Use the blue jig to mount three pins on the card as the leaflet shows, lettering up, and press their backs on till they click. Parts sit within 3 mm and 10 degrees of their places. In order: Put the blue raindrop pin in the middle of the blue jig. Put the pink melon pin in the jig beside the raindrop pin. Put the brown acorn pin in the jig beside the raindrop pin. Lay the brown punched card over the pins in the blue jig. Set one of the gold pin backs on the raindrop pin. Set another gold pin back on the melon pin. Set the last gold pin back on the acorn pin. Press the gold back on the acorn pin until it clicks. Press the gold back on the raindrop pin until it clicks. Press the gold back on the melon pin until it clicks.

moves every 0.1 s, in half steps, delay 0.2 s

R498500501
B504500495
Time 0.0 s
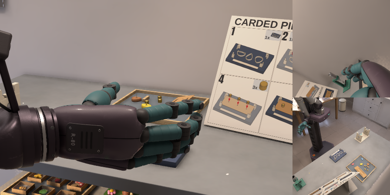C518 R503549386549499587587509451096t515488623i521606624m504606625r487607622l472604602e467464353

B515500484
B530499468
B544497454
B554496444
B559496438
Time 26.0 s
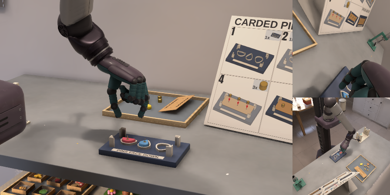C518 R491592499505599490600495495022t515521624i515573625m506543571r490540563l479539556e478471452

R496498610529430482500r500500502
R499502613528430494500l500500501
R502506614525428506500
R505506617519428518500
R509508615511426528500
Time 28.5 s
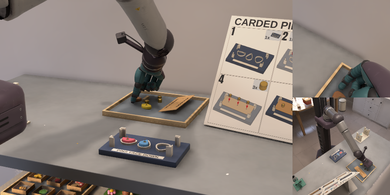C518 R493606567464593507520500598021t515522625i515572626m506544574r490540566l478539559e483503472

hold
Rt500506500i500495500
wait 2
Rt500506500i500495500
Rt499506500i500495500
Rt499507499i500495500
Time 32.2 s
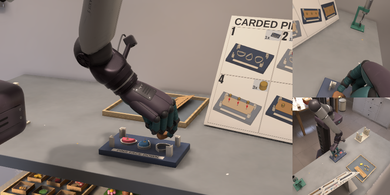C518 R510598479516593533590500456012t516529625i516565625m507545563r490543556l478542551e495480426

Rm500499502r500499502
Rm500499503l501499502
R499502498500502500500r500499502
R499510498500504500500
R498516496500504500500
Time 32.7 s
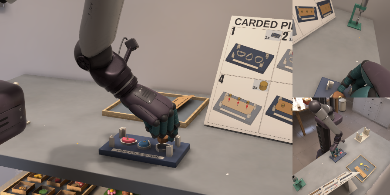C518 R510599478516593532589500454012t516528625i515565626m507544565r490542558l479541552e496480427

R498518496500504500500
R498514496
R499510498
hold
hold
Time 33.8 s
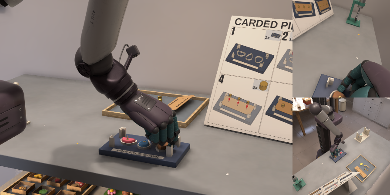C518 R510603478517593532587500452013t516527625i515566626m507544567r490542559l478541554e498484429

R498472501t500491500i500510500m500500502r500500502l501499502
R500458513i500507500m500500506l501499504
R504448533497500497500t500496500l500499503
R507450572492500497500m499500506r500500502l500500503
R510460603487502495500r500500502l500500502e482502566
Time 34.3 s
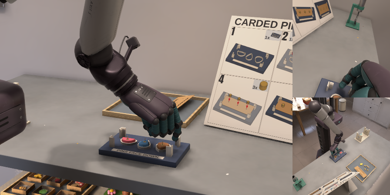C518 R510598480517593532588500452026t515519625i515575626m507544569r490541561l479540556e496480427

R512474627487502495500e489526586
R513486633484502494500m500500501r500500502l500500502e492542596
R512492636484500494500r500500502e488552603
R512496636484500494500e481560603
R514500635486500493500r500499501l501499501e475566604
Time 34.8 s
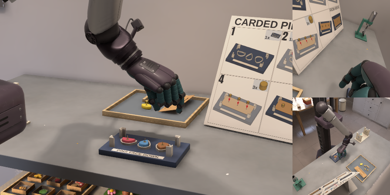C518 R514591504521595522587492451026t515518625i515576626m506544574r490541564l478540559e492481441

R514504635485500491500r500499501e467572605
R515506634485500491500
R515510634485500491500
R515514632488498492500r500500501
R513520624488498492500
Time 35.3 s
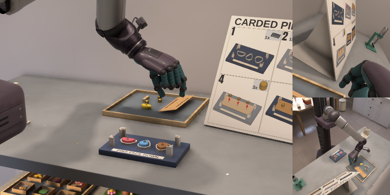C518 R518592534525596509586482453026t515518625i515576626m506544574r490540565l479539560e487496464

R509526597490498493500
R508530565493500494500
R505522535
R504512514
R503502501
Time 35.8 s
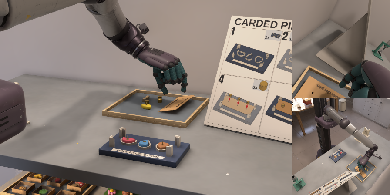C518 R520597556528596501586475455026t515518625i515576626m506544574r490540566l479539560e473517484

hold
R501498497
hold
hold
R501498497
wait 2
R504508494
R507520492
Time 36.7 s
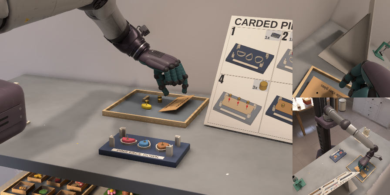C518 R521598557529596501586474455026t515518625i515576626m506544574r490540566l479539560e471521486

R509528491
R508526494
R506520495
R505514496
hold
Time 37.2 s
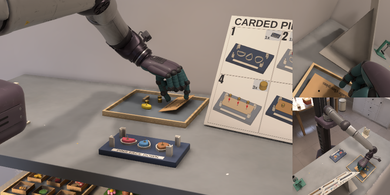C518 R522603556529596501586475455026t515518625i515576626m506544574r490540566l479539560e471523486

hold
R497498499
R496496500502502499500t499500499i500500499
R497498499
R499502498
hold
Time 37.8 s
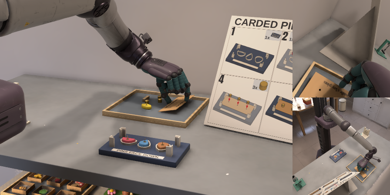C518 R523604556529596501585474455026t515519625i515576626m506544574r490540566l479539560e471525486

hold
Rt500502500i500498500
Rt501507500i501493500m500500498r500500498l500501498
Rt501511499i501489499m500500497r500500497l500500497
Rt501513498i501487498m500500497l501500497
Rt501517496i501484496m500500497r500500497l501500497
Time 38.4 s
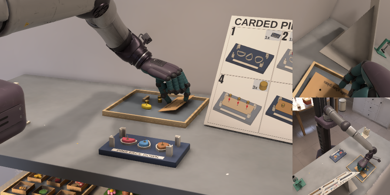C518 R523604556530595502585474454023t515520624i516573625m506544573r490540565l479539559e471525486

Ri501483496m500500497r500500497
R499498498i502483496m500500497l500500498
R499492498t501517496m500500497r500500497l500500498
R497486499m500500497l500500498
R496478500t501512498i501489498m500500497r500500497l500501498
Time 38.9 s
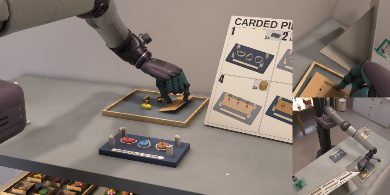C518 R522604557530595502585474454023t515521624i515573625m506544568r491540561l479539555e471525486

R493474499t500506499i500494499m500500497l500501498
R493474499r499501498
R496482500m500501498l500501499
R497490499l500501499
Rr500501499
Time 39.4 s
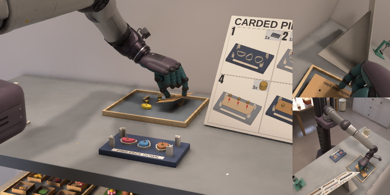C518 R521600557530595502585474454023t515521624i515573625m506544564r490541557l479540552e471522486

hold
hold
R497476484501490502500r500502499l500501500
R493456466502480504500
R488450441504466505500
R483464424504456505500t500507499i501492499
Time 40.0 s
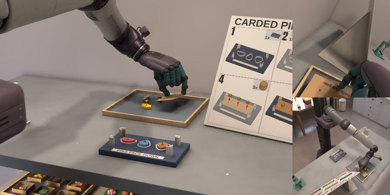C518 R521599557529596502586475455023t515521624i515573625m506545563r490542556l478541551e472520485

R480476414503448507500t500510498i501490498
R476482399502438508500t501512498i502488498e558394381
R472486383502428510500t501514497i502486497
R468490369503420512500t501516496i502484496
R467494366502418514500t501517496i502483496e533414342
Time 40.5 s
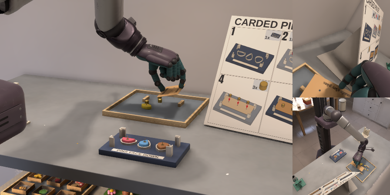C518 R517590542523596514597479486023t515521624i515573625m506545563r490543556l478542551e485494465

R465498366500418513500e527434338
R465502371498416514500e522456333
R465506371497416512500e519476331
R466508373495416513500e515494326
R467512372494416511500e510512330
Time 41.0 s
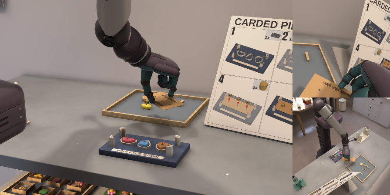C518 R509589514503597523588487545023t515521624i516573625m506545563r490543556l478542551e492476430

R470516377494418511500
R476524399495432509500
R483530431498452505500
R492526464499474503500
Rt501511498i501488498
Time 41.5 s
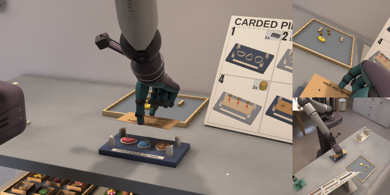C518 R501592487482597514547496588023t515522624i516573625m506545563r490543556l478542551e493477396

R498504496t500506499i500494499
hold
hold
hold
hold
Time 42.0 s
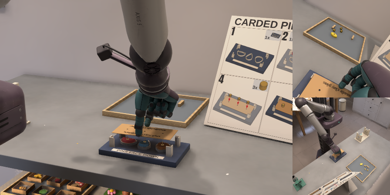C518 R500596482480597511536497593023t515521624i516573625m506545563r490543556l478542551e495481391

R498498501
R499498503
hold
R498500501
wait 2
R497506497499502498500
R497514497
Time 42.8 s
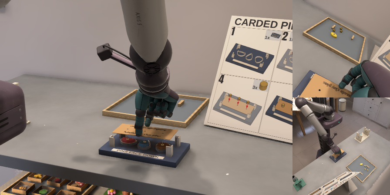C518 R500596482480597511536497593023t515521624i515573625m506545563r490543556l478542551e495481392

R495518498499502498500
R497518499
R497514499
R499514498
R497514499
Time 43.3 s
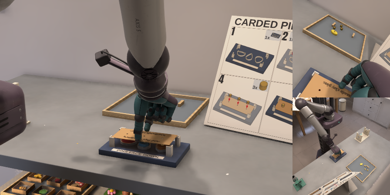C518 R500599482481597511538497593023t515521624i515573625m506545563r490543556l478542551e496483392

R497514499
hold
hold
hold
hold
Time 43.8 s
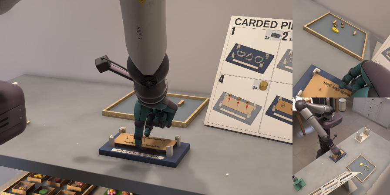C518 R499602482481597511537497593023t515521624i515574625m506545563r490543556l478542551e498486392

Rt500502500i500499500m500500501
Rt500493502i499510502m500499503r500499501
Rt500481502i499525500m500500506r500498503l501498502
Rt500473500i500529498m500500506r500499505l500499503
Rt501474498i501519498m500500506r500498508l501497505
Rt500482497i501510498m500500505l500498506
Rm500499504r500500503
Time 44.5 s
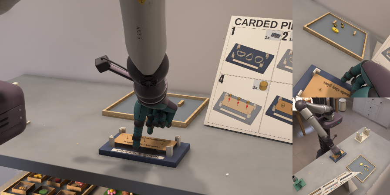C518 R499602482481598511537497593050t515505626i514596626m506544568r490542559l478541553e498486392

Rr500500502l500500503
R500498500t500506501i500495501
R500492500t500511502i500484500
R500482500t500515501i500484498
R497472499t500512496i500487492
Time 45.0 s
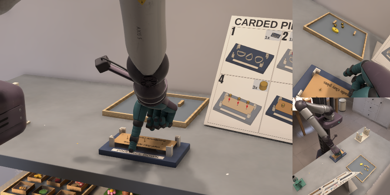C518 R499602482481598511537497593070t515489623i515604624m506543574r490540565l478539559e498486392

R498464501t500510492i501487483
R500456515500494496500t500510486i500489486
R501450537500488491500t501510486i501490491
R505458573504476485500t501512489i501490498
R508472604508466479500t501512495i501489500
